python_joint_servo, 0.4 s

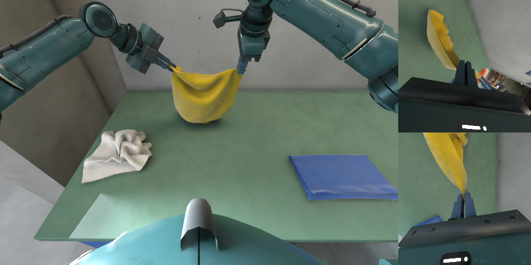R joints 97 24 -73 75 75 -97 -42, 601 -133 1081, 35 -1 -94, 94 -1 35, 5. L joints 86 38 -68 84 93 -60 76, 613 90 1082, 44 -62 -65, 33 -57 76, 3. Torso joints 355. Base. Head 0 45. Camera 110 0 1285, 71 0 -71, 0 -100 0
right.servo_j([1.688, 0.425, -1.277, 1.307, 1.301, -1.696, -0.729])
right.gripper.move(0.005)
left.servo_j([1.509, 0.662, -1.194, 1.471, 1.624, -1.051, 1.329])
left.gripper.move(0.003)
torso.move(0.355)
base.move(0.000, 0.000, 0.000)
head.move(-0.001, 0.787)

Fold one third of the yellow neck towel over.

right.servo_j([1.782, 0.436, -1.231, 1.303, 1.301, -1.748, -0.752])
right.gripper.move(0.007)
left.servo_j([1.697, 0.609, -1.244, 1.493, 1.536, -1.187, 1.761])
left.gripper.move(0.000)
head.move(-0.001, 0.786)
